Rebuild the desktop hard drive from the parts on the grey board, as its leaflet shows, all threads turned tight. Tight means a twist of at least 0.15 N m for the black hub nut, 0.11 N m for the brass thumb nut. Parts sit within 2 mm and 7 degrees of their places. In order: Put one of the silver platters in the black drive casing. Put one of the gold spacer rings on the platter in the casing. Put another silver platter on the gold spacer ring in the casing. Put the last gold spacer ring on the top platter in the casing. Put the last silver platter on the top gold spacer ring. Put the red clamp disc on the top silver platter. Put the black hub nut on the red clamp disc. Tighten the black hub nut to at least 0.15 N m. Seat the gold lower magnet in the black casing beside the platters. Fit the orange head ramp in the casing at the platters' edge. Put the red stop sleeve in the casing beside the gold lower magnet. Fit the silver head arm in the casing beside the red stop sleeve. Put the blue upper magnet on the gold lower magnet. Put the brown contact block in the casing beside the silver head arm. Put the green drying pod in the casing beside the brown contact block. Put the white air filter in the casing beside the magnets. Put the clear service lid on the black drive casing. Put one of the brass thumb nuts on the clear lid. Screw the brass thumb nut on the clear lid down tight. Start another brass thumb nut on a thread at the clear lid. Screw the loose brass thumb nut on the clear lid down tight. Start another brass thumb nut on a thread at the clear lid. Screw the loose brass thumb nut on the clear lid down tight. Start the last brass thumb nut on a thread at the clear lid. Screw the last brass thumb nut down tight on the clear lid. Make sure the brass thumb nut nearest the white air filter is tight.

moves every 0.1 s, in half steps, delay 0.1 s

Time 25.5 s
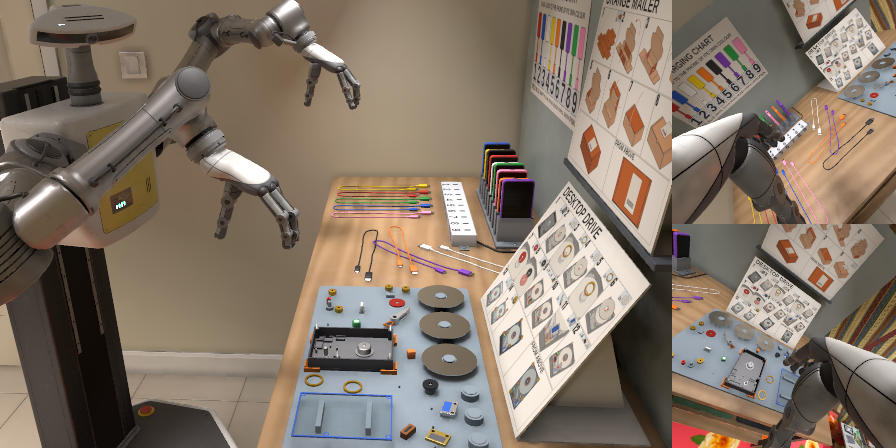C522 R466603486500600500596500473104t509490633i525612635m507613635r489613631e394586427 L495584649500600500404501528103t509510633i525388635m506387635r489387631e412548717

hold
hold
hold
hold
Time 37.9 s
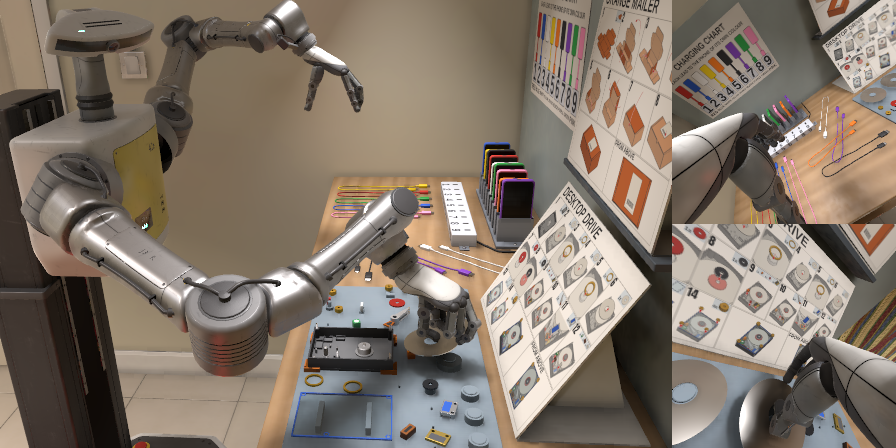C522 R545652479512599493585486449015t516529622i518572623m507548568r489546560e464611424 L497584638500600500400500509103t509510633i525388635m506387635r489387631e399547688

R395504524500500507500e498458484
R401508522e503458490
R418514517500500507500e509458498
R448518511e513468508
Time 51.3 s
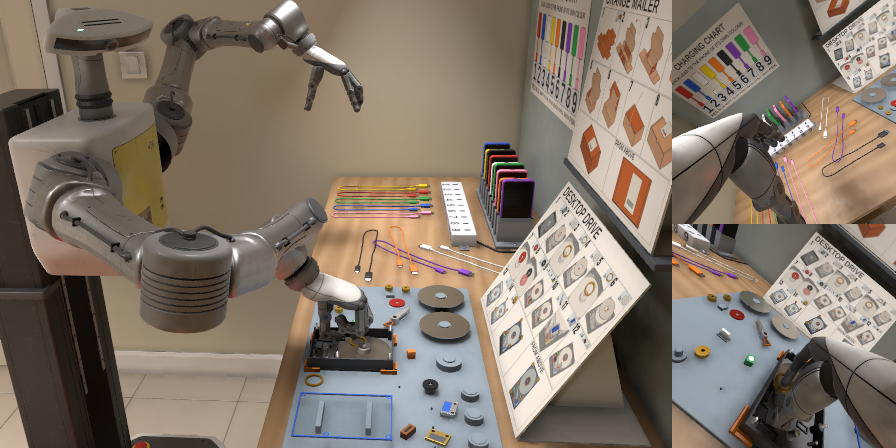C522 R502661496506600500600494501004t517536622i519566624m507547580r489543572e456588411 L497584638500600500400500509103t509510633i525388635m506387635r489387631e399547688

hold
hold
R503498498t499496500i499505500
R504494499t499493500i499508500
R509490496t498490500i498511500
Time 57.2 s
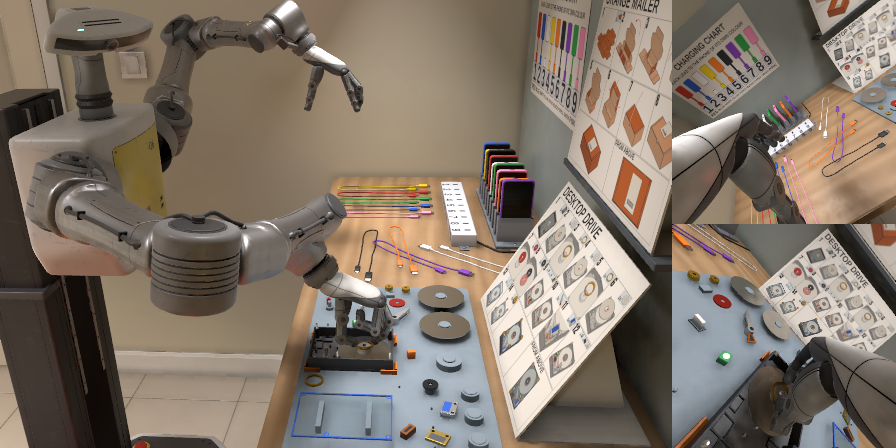C522 R510659489506598484600495506012t516531623i518570624m507548568r489547560e459584414 L497584638500600500400500509103t509510633i525388635m506387635r489387631e399547688

R504506495
R502508496t501509497i502491496
R503510498t501510497
R502510499t500508498i501493497
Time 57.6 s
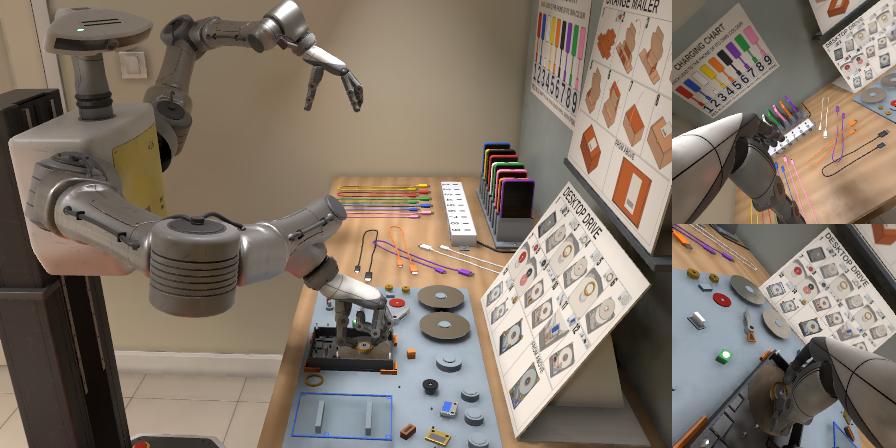C522 R510660489506598484600495506012t516531623i518570624m507548568r489547560e459585414 L497584638500600500400500509103t509510633i525388635m506387635r489387631e399547688

R502510499t501508497
R502512499t501508497
Rt500508497
Rt500508498
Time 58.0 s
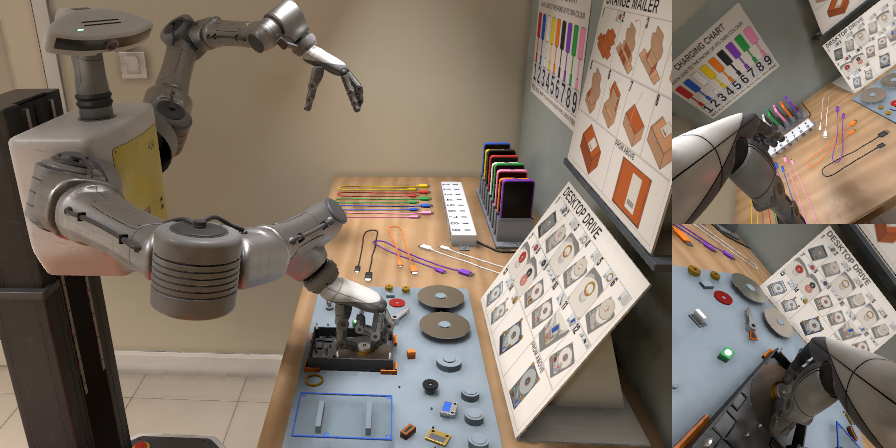C522 R510661489506598484600495506012t516531622i518570624m507548568r489547560e459586414 L497584638500600500400500509103t509510633i525388635m506387635r489387631e399547688

Rt500508498
hold
Rt500506498i501495498
Rt500502499i500498499
Rt500499500i500501500
hold
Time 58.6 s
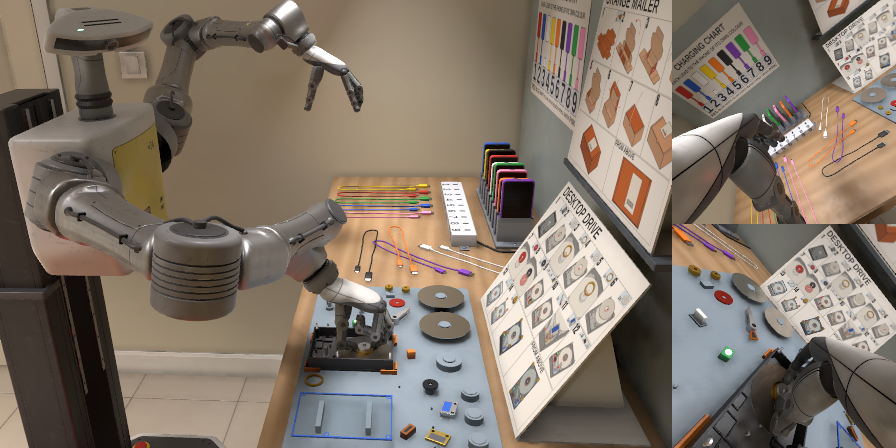C522 R510662489506598484600495506012t516531622i518570624m507548568r489547560e459586414 L497584638500600500400500509103t509510633i525388635m506387635r489387631e399547688

Rt500499500i500502500
Rt500497500i500503500m500499502r500499502
Ri500503500m500499506r500497506
Rm500499509r500497507
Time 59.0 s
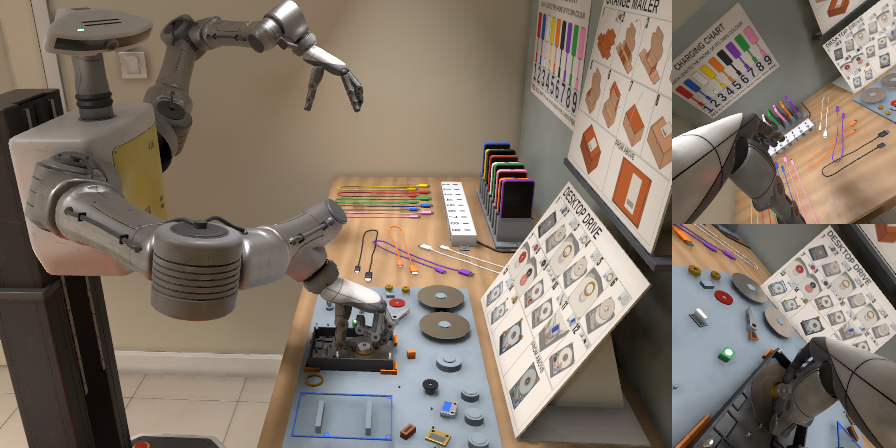C522 R510662489506598484600495506015t516529622i518572624m507548569r489546561e459586414 L497584638500600500400500509103t509510633i525388635m506387635r489387631e399547688

Rm500499508r500498507
R503496498m500500506r500499505
R507488500
R524468505501508502500m500501502r500500502
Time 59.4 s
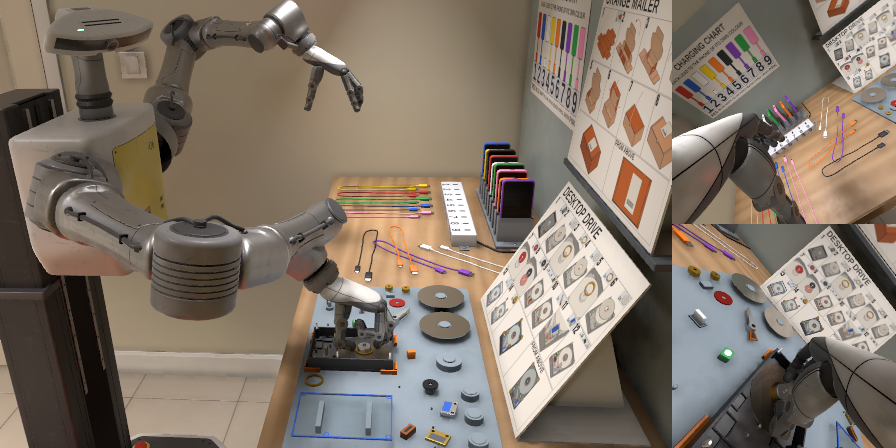C522 R510661489506598484600495506016t516527622i518574624m507546578r489543569e459586414 L497584638500600500400500509103t509510633i525388635m506387635r489387631e399547688

R544452512504516505500
R580450523509528508500
R610462530512540513500
R633480538515548514500
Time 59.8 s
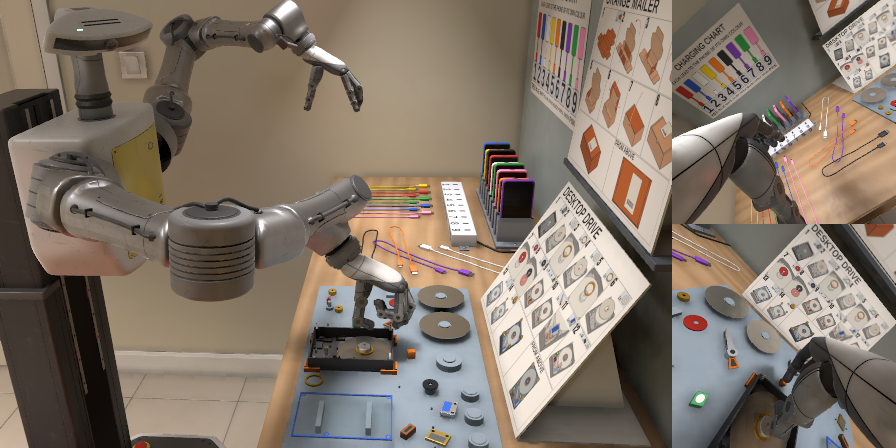C522 R519653492502599486600497495017t516527622i518574624m507547580r489543571e464582419 L496584638500600500400500509103t509510633i525388635m506387635r489387631e399547688

R642496539518552511500
R632516536518548507500
R614528529515542504500
R580532520511530502500
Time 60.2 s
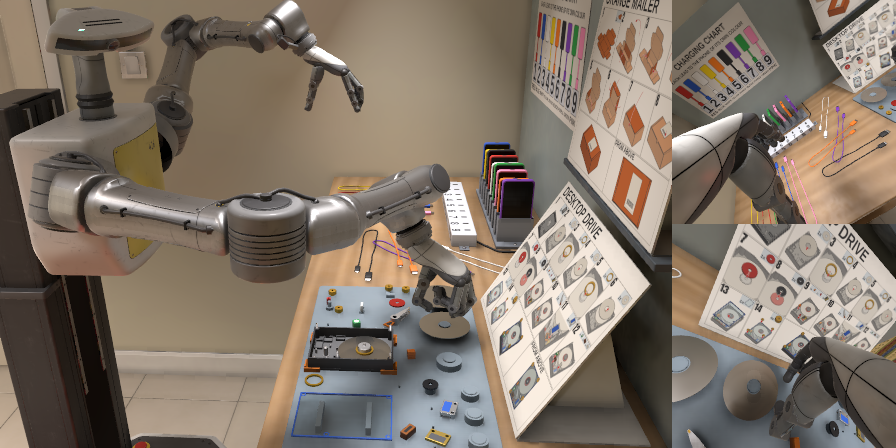C522 R545651501489599500592510462017t516527622i518574624m507547580r489543571e477586438 L497584638500600500400500509103t509510633i525388635m506387635r489387631e399547688

R546528511507518500500
R520518503
hold
R502504496
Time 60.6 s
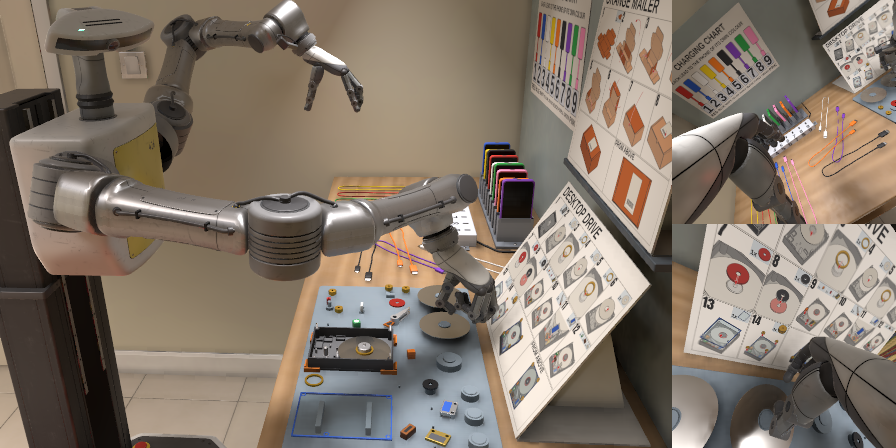C522 R556655504488599507585514449017t516527622i518574624m507547580r489543571e482591448 L497584638500600500400500509103t509510633i525388635m506387635r489387631e399546688

R502504496499500498500
hold
hold
hold
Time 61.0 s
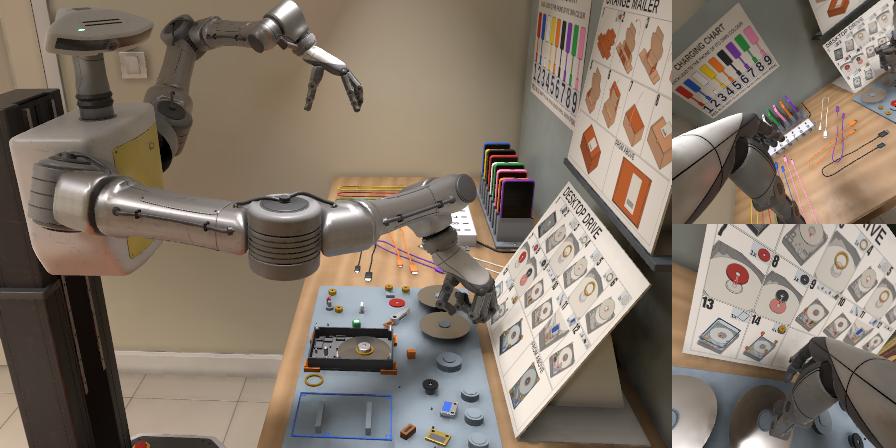C522 R556656504489599506585513449017t516527622i518574624m507547580r489543571e482591448 L497584638500600500400500509103t509510633i525388635m506387635r489387631e399546688

hold
R502516499
R502528499
R502532499
R502528499
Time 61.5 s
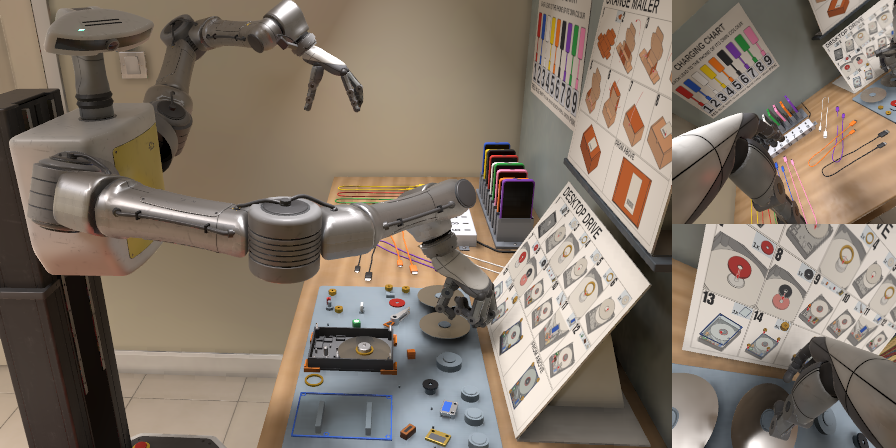C522 R556659504489599506585513449017t516527622i518574624m507547580r489543571e482592448 L497584638500600500400500509103t509510633i525388635m506387635r489387631e399546688

R496518501
R492510503
R491504504
R491504504
